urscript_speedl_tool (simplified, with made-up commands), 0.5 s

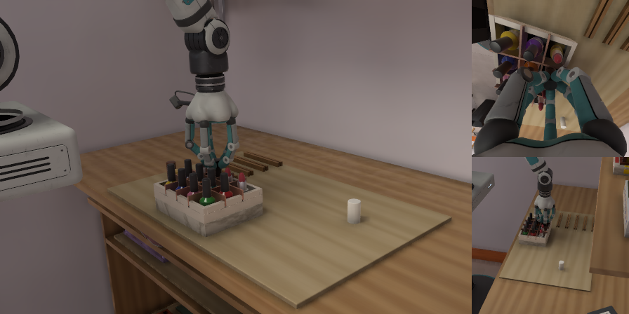R -58 304 954, 0 100 0, 100 0 1, 17, tips 0 -16 146, 15 -5 146, 9 14 146, -10 14 146, -16 -5 146. Base. Camera 1270, -1 30 95, 100 5 0

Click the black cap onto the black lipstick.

speedl(in_tool([0.000, -0.001, 0.020, 0.00, 0.00, 0.00]), a=5)
rq_move(225)
set_thumb([0.000, 0.013, -0.013])
set_index([-0.016, 0.005, -0.021])
set_middle([-0.011, -0.014, -0.024])
set_ring([0.011, -0.013, -0.022])
set_little([0.016, 0.006, -0.022])
set_base([0.000, 0.000, 0.000])
